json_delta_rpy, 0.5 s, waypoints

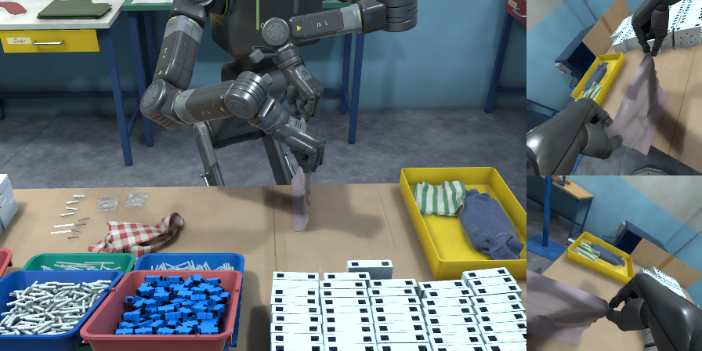R 551 -173 182, -4 17 -98, 59 80 11, 0, tips 15 41 125, 19 53 126, 7 45 63, -10 43 56, -22 41 51. L 350 -82 182, -3 -7 -100, -88 -48 6, 0, tips 15 -39 124, 17 -53 125, 6 -45 63, -10 -43 56, -22 -42 51. Base. Camera 1429 -704 808, -76 36 -53, 44 90 -1

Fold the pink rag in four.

{"right": {"position": {"x": 13.9, "y": 29.1, "z": -24.2}, "rotation": {"roll": -4.9, "pitch": 3.5, "yaw": -0.4}, "thumb": {"thumb_x": 1.7, "thumb_y": 15.7, "thumb_z": -5.3}, "index": {"index_x": 0.8, "index_y": -15.7, "index_z": -6.4}, "middle": {"middle_x": 0.0, "middle_y": 0.1, "middle_z": 0.0}, "ring": {"ring_x": -0.1, "ring_y": 0.3, "ring_z": -0.2}, "little": {"little_x": 0.4, "little_y": 0.0, "little_z": 0.0}}, "left": {"position": {"x": 13.8, "y": 28.9, "z": -23.8}, "rotation": {"roll": -0.4, "pitch": 1.2, "yaw": 1.0}, "thumb": {"thumb_x": 1.4, "thumb_y": -10.7, "thumb_z": -3.9}, "index": {"index_x": 2.0, "index_y": 10.0, "index_z": -4.0}, "middle": {"middle_x": 0.0, "middle_y": 0.0, "middle_z": -0.2}, "ring": {"ring_x": -0.1, "ring_y": -0.2, "ring_z": -0.2}, "little": {"little_x": 0.7, "little_y": 0.9, "little_z": 0.5}}, "base": {"forward": -0.1, "left": 0.1, "turn_left": 0.0}}
